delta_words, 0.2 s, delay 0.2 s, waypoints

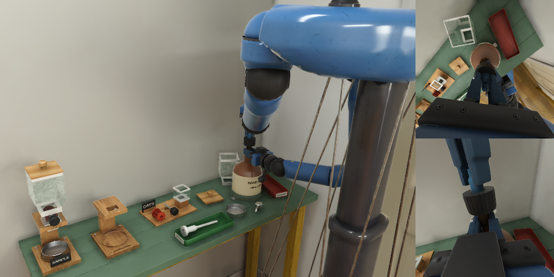R 204 619 1518, -46 6 88, 89 0 46, 21. L 204 531 1518, 0 100 0, 96 0 -29, 20. Base. Camera 841, 1 35 94, 100 -3 0

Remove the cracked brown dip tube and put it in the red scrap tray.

R right 1 down 4 tipnear 1 tipright 1 close 21 L left 1 up 41 away 2 tipaway 0 close 20 B500501500
